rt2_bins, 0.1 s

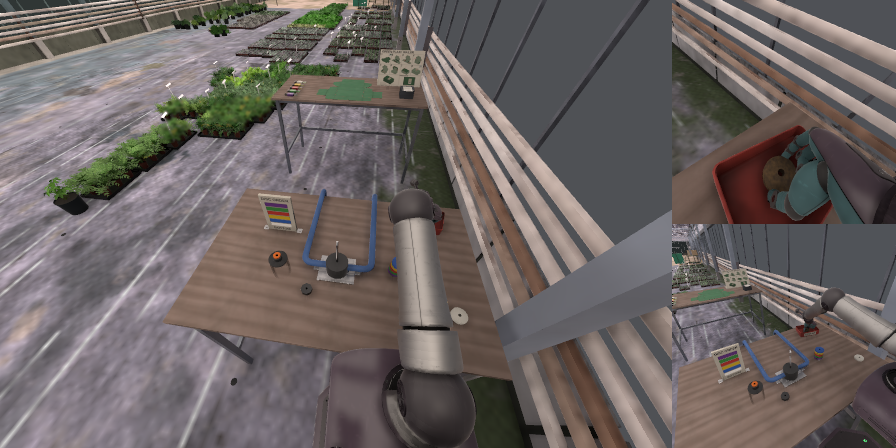R 758 -189 19, 27 7 -96, 26 -97 0, 29, tips 15 17 124, 16 77 125, 7 45 62, -10 44 55, -22 42 50. Base. Camera 22 160 777, 66 5 -75, 8 -100 0

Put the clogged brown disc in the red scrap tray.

0 128 128 128 127 128 130 215 126 112 133 126 144 134 128 128 128 128 128 128 128 128 128 128 128 128
